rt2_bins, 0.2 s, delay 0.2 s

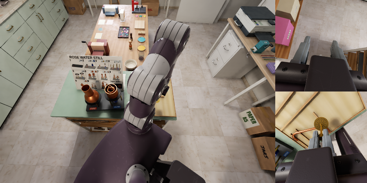R 74 -449 172, -1 -1 -100, -100 -5 1, 12. L 354 392 245, 58 40 -71, 58 -82 1, 52. Base. Head -55 60. Camera -22 -56 877, 29 -41 -86, -82 -57 0

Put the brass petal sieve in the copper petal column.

0 151 143 142 129 129 157 255 128 128 128 128 128 128 115 128 128 128 128 128
